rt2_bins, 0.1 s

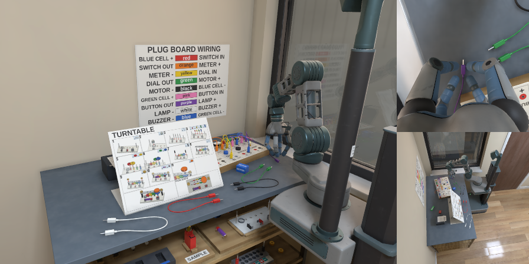R 453 -161 49, -24 4 -97, 82 55 -17, 30, tips 0 -24 158, 24 0 158, 0 24 157, -25 0 157. Base. Camera -468 866 610, 81 -49 -33, -51 -86 2

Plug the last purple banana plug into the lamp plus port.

0 127 129 121 129 127 130 208 128 128 128 128 128 128 128 128 128 128 128 128 128 128 128
